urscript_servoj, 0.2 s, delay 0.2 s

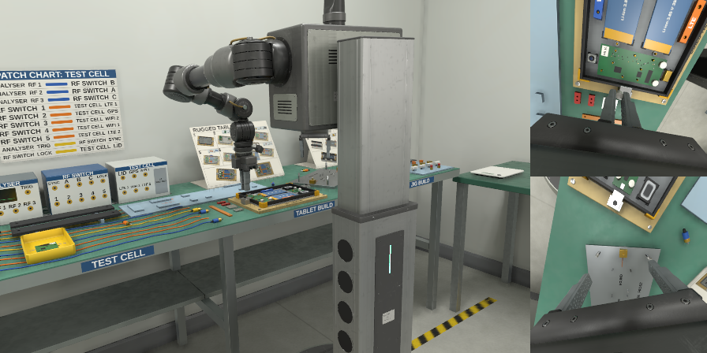R joints 98 34 -119 107 -65 -1 -152, 493 -257 142, 0 0 -100, 72 69 0, 100. L joints 85 15 -115 109 -66 -12 -84, 424 118 71, -1 0 -100, -100 -6 1, 11. Torso joints 812. Base. Camera -914 798 434, 85 -49 -21, -50 -86 -4
servoj([1.7051, 0.5864, -2.0707, 1.8695, -1.1363, -0.0158, -2.6531]) # right
rq_move(23) # right
servoj([1.4872, 0.2604, -2.0090, 1.8989, -1.1542, -0.2137, -1.4696]) # left
rq_move(229) # left
set_torso([0.812])
set_base([0.000, 0.000, 0.0000])

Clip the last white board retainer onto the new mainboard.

servoj([1.7052, 0.5856, -2.0703, 1.8701, -1.1366, -0.0157, -2.6518]) # right
servoj([1.4495, 0.1936, -2.0132, 1.6772, -1.1159, -0.1672, -1.6073]) # left
rq_move(255) # left
set_base([0.000, 0.000, 0.0006])
